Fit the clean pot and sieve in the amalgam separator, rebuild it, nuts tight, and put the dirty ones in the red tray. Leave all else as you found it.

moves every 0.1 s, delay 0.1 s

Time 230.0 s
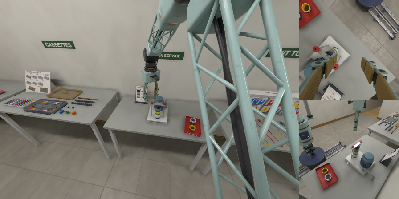C535 R502620424500600501411500454081e528475326

hold
hold
hold
hold
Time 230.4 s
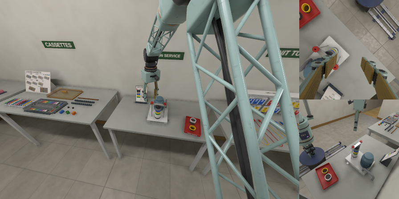C535 R502620425500600500411500454081e527475326

hold
hold
hold
hold
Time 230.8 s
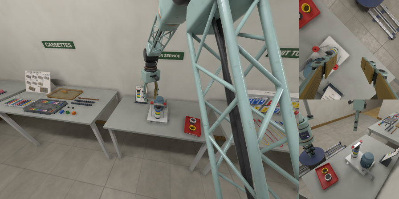C535 R502620425500600500411500454081e527475326

hold
hold
hold
hold
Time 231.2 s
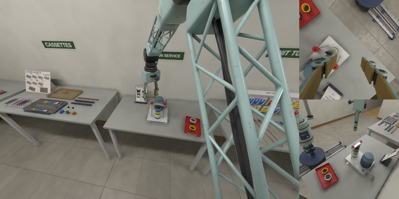C535 R502620425500600500411500454081e527475326

done
